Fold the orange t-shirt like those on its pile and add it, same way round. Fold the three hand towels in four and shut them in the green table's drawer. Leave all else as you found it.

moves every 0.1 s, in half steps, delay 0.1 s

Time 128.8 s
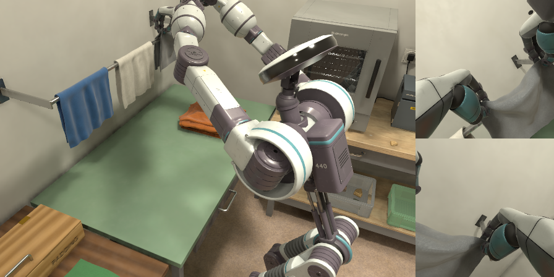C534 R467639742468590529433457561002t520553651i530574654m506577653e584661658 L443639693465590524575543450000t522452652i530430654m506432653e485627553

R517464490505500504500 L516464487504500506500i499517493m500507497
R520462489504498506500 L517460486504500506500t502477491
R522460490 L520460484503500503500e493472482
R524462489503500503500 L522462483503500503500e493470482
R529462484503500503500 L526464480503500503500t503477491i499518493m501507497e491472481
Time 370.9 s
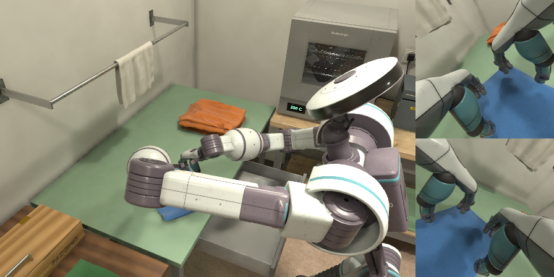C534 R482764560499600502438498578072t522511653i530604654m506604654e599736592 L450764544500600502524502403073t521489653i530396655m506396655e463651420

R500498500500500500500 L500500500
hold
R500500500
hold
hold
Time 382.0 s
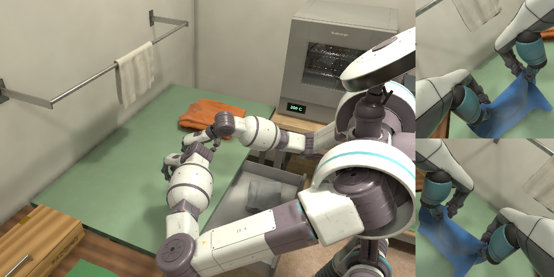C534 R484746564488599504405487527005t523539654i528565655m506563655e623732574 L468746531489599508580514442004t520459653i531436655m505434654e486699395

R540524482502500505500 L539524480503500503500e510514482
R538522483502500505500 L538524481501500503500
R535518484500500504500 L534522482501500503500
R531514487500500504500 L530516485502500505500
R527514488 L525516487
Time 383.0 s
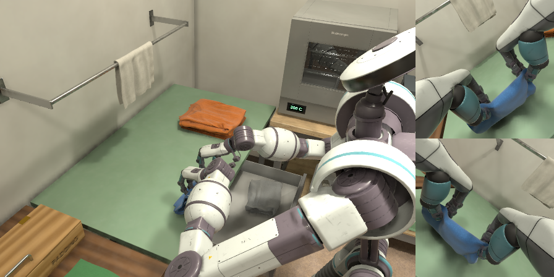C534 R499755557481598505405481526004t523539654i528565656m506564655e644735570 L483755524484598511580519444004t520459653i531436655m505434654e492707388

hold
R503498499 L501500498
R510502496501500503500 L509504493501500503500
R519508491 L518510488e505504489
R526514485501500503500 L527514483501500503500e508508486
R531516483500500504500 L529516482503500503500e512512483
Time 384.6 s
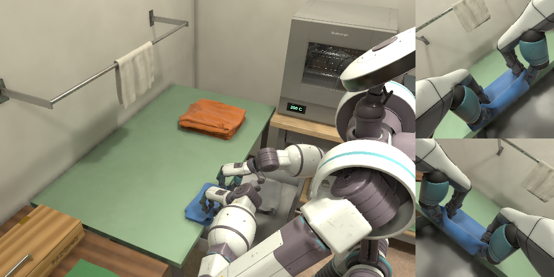C534 R523771544475597507407474525005t523539654i528565656m506564655e673737558 L507771511478596515579526444004t520459653i531435656m505434654e503719378

R545552480 L547554476e528528486
R545552480 L544552478m501509496e527526488
R543552481 L542554479e526524489
R543554481501500498500 L541554480499500497500e526522489
R540552482500500496500 L541552480497500497500e525520491
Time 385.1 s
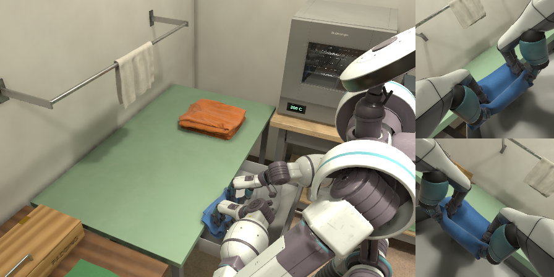C534 R535784538475597507407474525004t523540654i528565656m506564655e686736550 L519784505478596515579527444004t520459653i531435656m505434654e510726374

R539546484500500496500 L538548481497500497500e525518493
R539540484498500495500 L539542480495500496500e523518492
R540536482498500495500 L539534480495500496500e520516493
R540528482498500495500 L539526480497500497500e517512492
R539524484498500495500 L538524481498500495500e516512494
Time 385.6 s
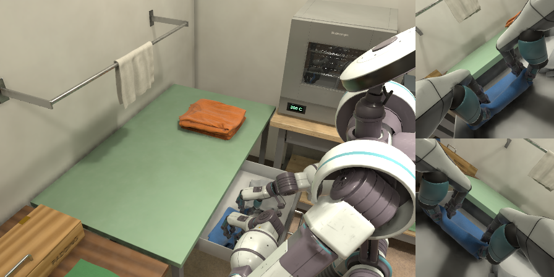C534 R545795534478597506406477525004t523539654i528565656m506564655e695735544 L529795500481597512580523444004t520459653i531435656m505434654e516731372

R537518485498500495500 L536520481496500494500e516510494
R534516486501500494500 L533516484495500496500e513510495
R530512487501500494500 L530512487495500496500e510506496
R526510489498500495500 L528512486e510506496
R515504495 Le503502497
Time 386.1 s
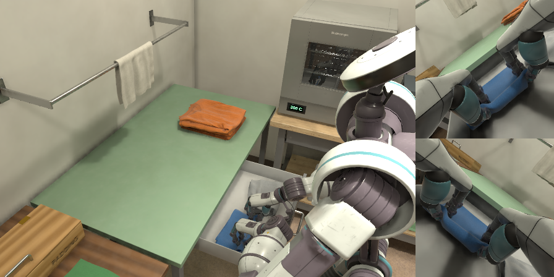C534 R556801529483598505405483526005t523539654i528565655m506564655e701732540 L540801496485598510581517443004t520459653i531436655m505434654e520734371

L504502495498500499500
hold
hold
R500500500500500496500 L498500499497500497500
R502500501t500523492i501487494m501498497 L501500498496500494500t503478493i498512495m501502498
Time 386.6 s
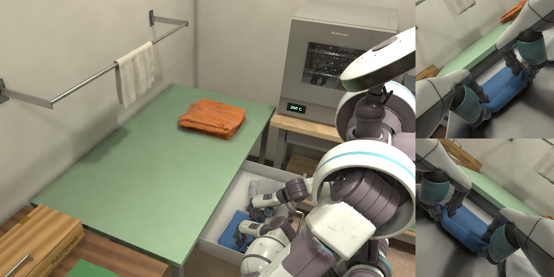C534 R558802528484599504405484526005t523539654i528565655m506564655e703731540 L542801494486599509581517443004t520459653i531436655m505434654e521734371

R504500500499500493500t499504498i501507500m500513500 L501500498496500494500t502497498i499493499m500489500
R507502499499500493500t498491499i501519500m500517500 L503502497495500496500t501510499i499481500m500486499
R508500497499500493500t497488500i499520499m500517500 L507500494495500496500t501513500i499479499m500483500
R510500496499500493500t498487500i500518498m500515500 L510500496496500494500t501514500i499481498m500486500
R511498494498500495500t499495500i500507499m500508500 L513498495496500494500t500506501i500492499m500492501
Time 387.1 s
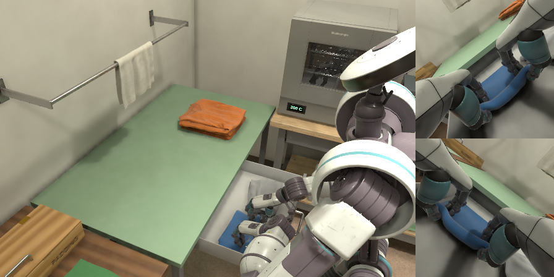C534 R559802527489599504404488526021t522536653i530577656m506577654e702731542 L543801494490599506581512443020t521463653i530423655m505423653e521734371

R515500491496500494500t500499500i500501500m500503500 L516500494496500494500t500501500i500499500m500498500
R517500490497500492500 L518498494496500494500t500498500
R517498490499500493500i500498500e502492512 L518498493i500502500m500501500
R517498492498500495500 L518496493497500497500
R517496492498500495500 L517498492496500494500
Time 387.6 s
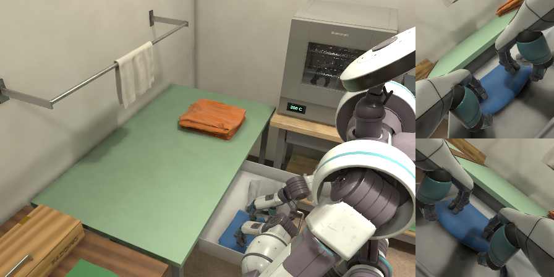C534 R564801525495600502404495527039t521528653i530587655m506588654e702729544 L547801492495600503582505443038t522471653i529412654m506413654e522734371

R517496492 L517496492e497500501
R514490493 L514490493
R510480496 L510480496
R505470498 L508470497
R503456499 L503456499
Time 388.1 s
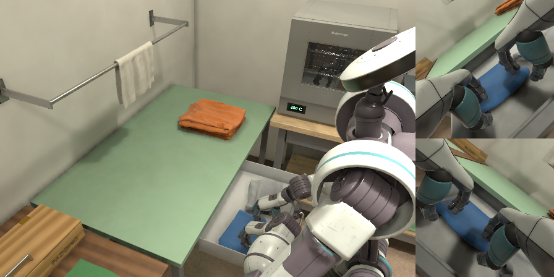C534 R568799523497600501404497527038t521529653i530587654m506587654e705727545 L551799490498600501582502443037t522471653i529413654m506413654e522735370

R497440501 L497440503e483490508
R487426505 L486428507e474484515
R478420510 L478420510e471482518
R470418515 L470418515e470482520
R462418517 L462418519e466478525
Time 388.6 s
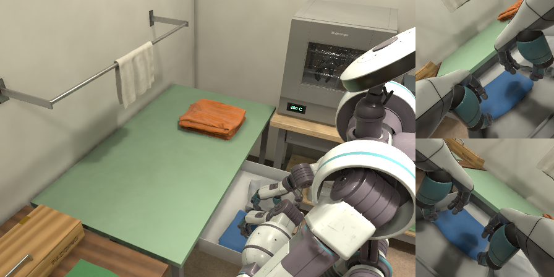C534 R566784524497600501404497527038t521529653i530587654m506587654e703725550 L550784490498600501582503443037t522471653i529413654m506413654e517732372

R457426519 L458426521e466476525
R459438520 L459438520
R468458515 L468458515
R478474510 L479474508
L490486504
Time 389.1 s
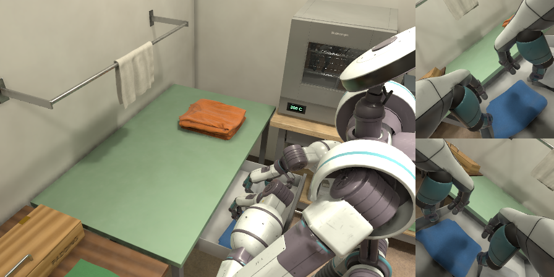C534 R556765529498600501404498527038t521529653i530587654m506587654e690728558 L540765495498600501582502443037t522471653i529413654m506413654e510726377

R497496501
hold
hold
R489492506t500496500i500504500m500504500 L490494504499500502500t500505500i500496500m500495500
R477484512501500503500t500493500i500508500m500507500 L476486510501500503500t500508500i500492500m500492500
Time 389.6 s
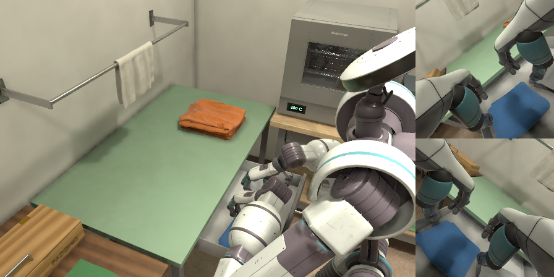C534 R554763529498600501404498527038t521529653i530587654m506587654e689729559 L538763496498600501582502443037t522471653i529413654m506413654e509726378

R464474519501502503500t500491500i500509500m500509500 L460474513503498503500t500509500i500491500m500491500e481480505
R453466524502504505500 L447468517503496503500e473476506
R440456529501504507500 L434456522504496506500e470470509
R431450534501504507500 L424450524504496506500e470468509
R425442538503506508500 L419446527504496506500e468466508
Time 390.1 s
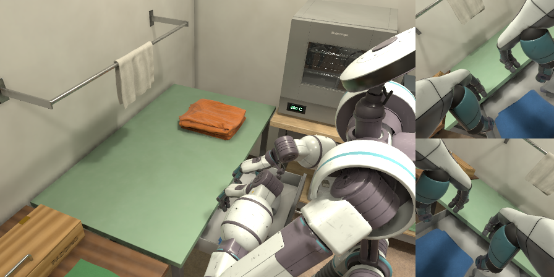C534 R544756535494600502404494529057t521520653i530596654m506597654e678733562 L527756500495600503583506445056t521480653i530403654m505404654e504721379

R423444537503506508500 L417448526504494506500e470466509
R423446537503504508500 L417446526505494509500e472466510
R426442536503504508500 L419444527505494509500e472466510
R431440536503506508500 L424444526504496506500e473466512
R433434535503504508500 L424438524504496506500e473464512
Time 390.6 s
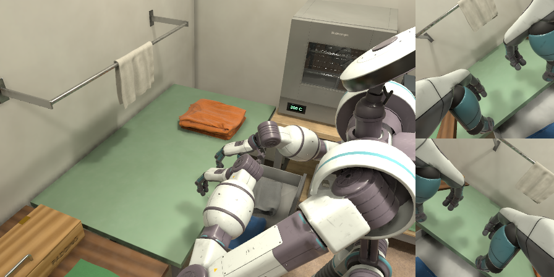C534 R523741545488599505406487533057t521519653i530596654m506597654e655737566 L505741507488599506585513449057t521480653i530403654m505403654e496712382

R435428531502504505500 L430428522504496506500e471462516
R439424531 L435424520e471460518
R443422528501502503500 L439422520501498503500e472458521
R443420528503502503500 L437422521503496503500e474456521
R443422528503504503500 L439422522
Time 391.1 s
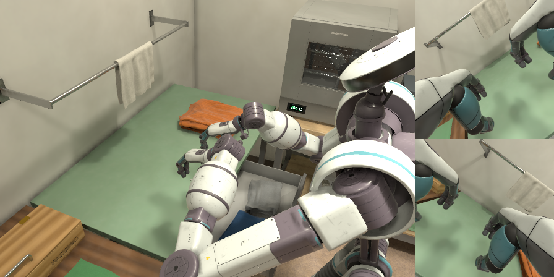C534 R506721553484599507408483536057t521519653i530596654m506597654e631734572 L486722513484598508586517452057t521480653i530403654m505403654e488701387

R442422530 L438422519501498503500
R443422528500502504500 L438420519503498503500
R443420528500502504500 L439422522503498503500e477454523
R443422528501502503500 L439424522501496503500e476452525
R442420530503504503500 L438420519501496503500e478452526
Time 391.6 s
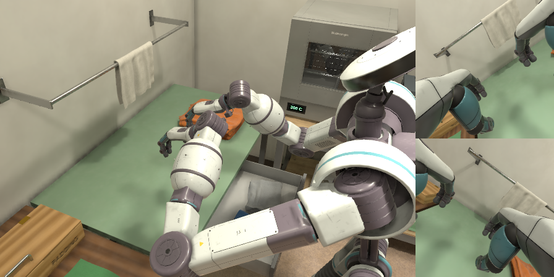C534 R491701561482598508410480538057t521519653i530596654m506597654e607726576 L470702518482598509587520454057t521480653i530403654m505403654e482690393

R442422530 L438422519503498503500e481454524
R443422528500502504500 L437422521503498503500e483454525
R443420528502502505500 L439420520502498505500
R443420528502504505500 L439420520502496505500
R443424528 L439422520
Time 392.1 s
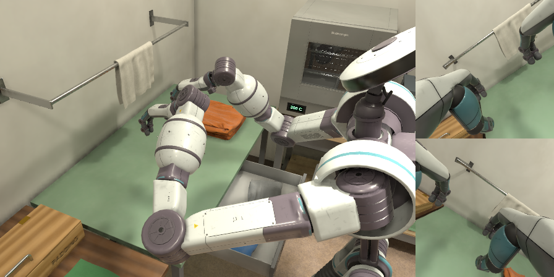C534 R475679569480597509411478540057t521519653i530596654m506597654e586713579 L453680524480597509587522457057t521480653i530403654m505403654e477677400

R440424529501502503500 L437424521501498503500
R437428532 L432426523503498503500e489448530
R433430535 L432430528e491448531
R431434536 L429432529e493450536
R429436535 L429432529e496450540
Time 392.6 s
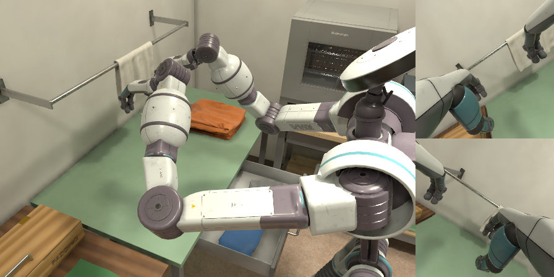C534 R458660577479597510412477541057t521519653i530596654m506597654e569696579 L435660530478597510588524459057t521480653i530403654m505403654e474664409

R429438535 L428434530e497450542
R431436536 L428434530e501448544
R438444532 L436442527
R445450527 L447448523
R456462522503502503500 L455460518
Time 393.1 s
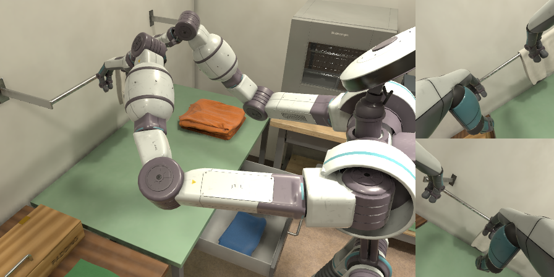C534 R440643586479597510412477541057t521519653i530596654m506597654e554677576 L417643538478597510588524459057t521480653i530403654m505403654e474650421

R464470517 L465468516
R476478511 L474476511
R485486509 L484486506
R493494506 L492494503
R497496501 L497498501
